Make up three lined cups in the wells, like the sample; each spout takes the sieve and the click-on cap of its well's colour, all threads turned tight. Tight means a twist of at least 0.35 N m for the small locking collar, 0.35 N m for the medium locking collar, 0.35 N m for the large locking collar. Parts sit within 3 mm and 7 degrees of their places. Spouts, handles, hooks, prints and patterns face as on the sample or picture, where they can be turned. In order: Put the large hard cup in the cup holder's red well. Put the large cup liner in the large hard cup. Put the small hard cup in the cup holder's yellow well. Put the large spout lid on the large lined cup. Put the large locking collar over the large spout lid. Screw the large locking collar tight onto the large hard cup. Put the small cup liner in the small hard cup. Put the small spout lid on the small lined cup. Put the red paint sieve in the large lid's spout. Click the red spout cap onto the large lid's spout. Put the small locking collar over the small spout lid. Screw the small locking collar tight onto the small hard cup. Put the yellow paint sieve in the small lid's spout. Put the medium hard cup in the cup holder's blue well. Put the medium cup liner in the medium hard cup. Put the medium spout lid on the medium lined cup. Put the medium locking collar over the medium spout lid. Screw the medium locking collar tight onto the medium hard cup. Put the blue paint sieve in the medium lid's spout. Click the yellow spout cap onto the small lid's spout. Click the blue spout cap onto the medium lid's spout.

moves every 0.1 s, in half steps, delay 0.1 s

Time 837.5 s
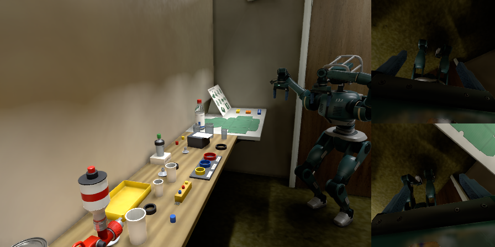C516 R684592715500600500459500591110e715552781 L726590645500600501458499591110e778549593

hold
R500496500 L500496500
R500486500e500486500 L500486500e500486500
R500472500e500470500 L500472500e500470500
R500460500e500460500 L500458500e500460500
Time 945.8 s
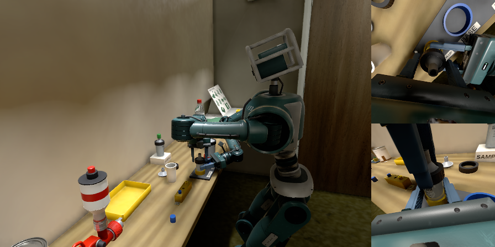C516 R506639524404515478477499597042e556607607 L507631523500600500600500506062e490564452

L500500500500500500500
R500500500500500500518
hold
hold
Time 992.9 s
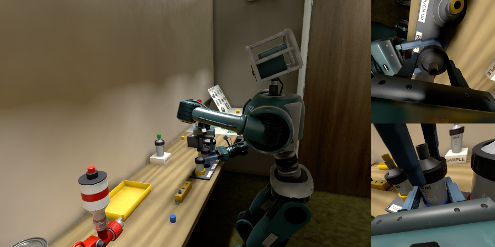C516 R514637545401515492492498600053e602620616 L515627545500600500408500539063e496553475

L498500501501606502500
L500500500501604502500
L500500500500604500500
L500500500500606500500
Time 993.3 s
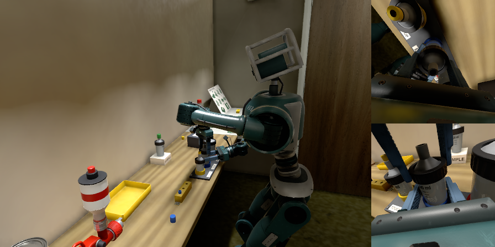C516 R514637545401515492492499600053e602620616 L515627545500600500462500593063e495556475

L498500501502604499500
L498500501502604499500e499504498
L498500501500606500500
L501500502501604502500
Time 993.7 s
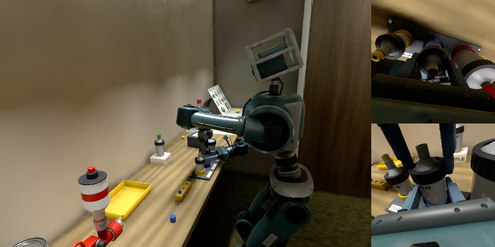C516 R514637545402516492492499600053e602620616 L515627545501600500539500592063e494558475

L500500500502600499500
L500500500502596499500
L500500500500586500500
L500500500500578500504
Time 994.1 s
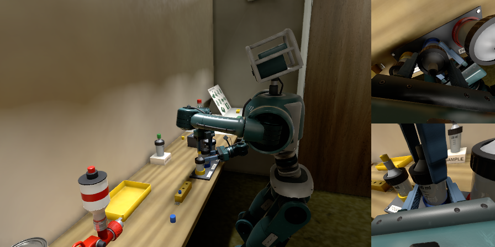C516 R514637545401516495495499600053e602622615 L515627545501600500590499544064e494560474

L500500500500564500500
L502500499500548500500
L502500499500530500500
hold
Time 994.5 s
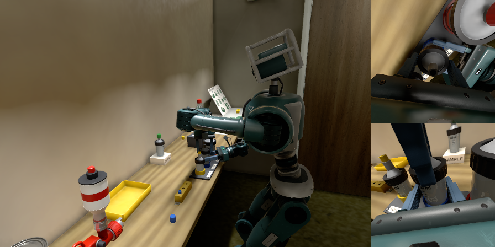C516 R514637545401516496496499600053e602622615 L515627545501600500600499504063e494561474

hold
hold
L500500500
R501500497500492500518
